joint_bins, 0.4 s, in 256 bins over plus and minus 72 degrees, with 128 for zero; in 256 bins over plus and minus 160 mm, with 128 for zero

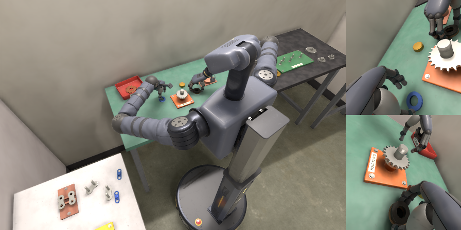R joints 93 61 -123 111 76 -24 5, 482 -212 17, 0 0 -100, 64 77 0, 46, tips 15 14 124, 24 75 125, 6 75 125, -10 40 63, -21 40 56. L joints 66 30 -78 94 61 -54 15, 563 17 54, 0 0 -100, -65 76 0, 51, tips 15 -14 125, 23 -80 125, 6 -80 125, -10 -40 66, -21 -39 60. Torso joints 729. Base. Camera -281 502 1031, 52 -35 -78, -58 -81 -3

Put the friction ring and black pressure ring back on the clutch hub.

141 132 133 136 140 114 125 85 128 128 128 128 128 128 128 128 128 128 128 126 128 128 126 128 128 128 128 128 128 128 136 128 128 128 128 128 128 128 128 128 128 128 128 128 128 128 128 128 128 128
